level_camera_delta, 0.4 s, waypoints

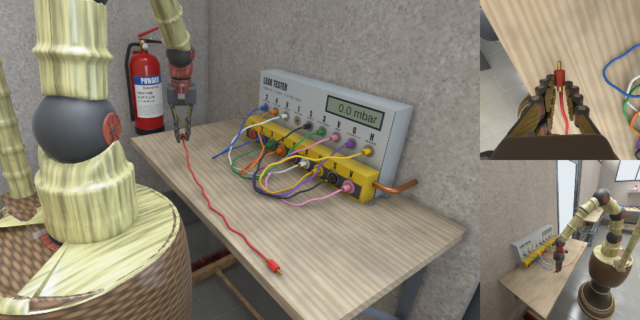R -181 422 1057, -3 99 11, 98 1 20, 16. Base. Camera 527, 2 43 90, 100 -4 0

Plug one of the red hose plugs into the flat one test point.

R575448571500554499484 B500500500
